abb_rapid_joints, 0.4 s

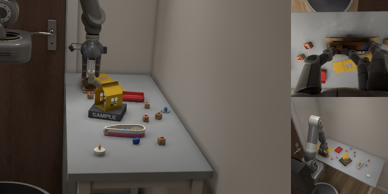R joints 0 26 15 134 -25 25 -59, 424 91 53, 0 0 -100, 11 99 0, 15, tips 0 -20 176, 30 95 177, 0 18 178, -30 94 176. Torso joints 787. Camera 188 -1761 617, 25 91 -32, 97 -23 8
MoveAbsJ [0.0,26.4,15.1,134.2,-24.9,24.6,-58.6], vmax, fine, tool0;
g_MoveTo 14.9;
Set_thumb [0.0,-20.4,175.6];
Set_index [30.3,94.8,176.5];
Set_middle [0.0,17.8,177.6];
Set_ring [-30.3,94.4,176.1];
Set_torso [787.4];

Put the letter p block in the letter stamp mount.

MoveAbsJ [-0.4,27.2,14.6,134.1,-25.1,23.7,-58.1], vmax, fine, tool0;
g_MoveTo 0.3;
Set_thumb [0.0,-12.5,172.8];
Set_index [30.3,94.7,176.6];
Set_middle [0.0,4.9,172.8];
Set_ring [-30.3,94.0,176.3];
